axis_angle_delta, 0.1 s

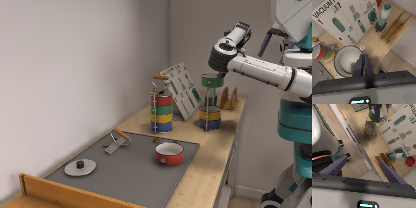R 198 -265 1198, 34 20 -92, 78 -61 15, 128. L 416 -95 1113, 36 -30 -89, -63 -78 1, 6. Base. Camera 179 1194 1376, 40 -87 -30, -91 -41 -2

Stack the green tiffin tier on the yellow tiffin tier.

right position: 0.0 0.0 0.0
left position: 0.4 0.0 -1.4; rotation: 0.15 -0.95 0.26 0.4; gripper: 0.1
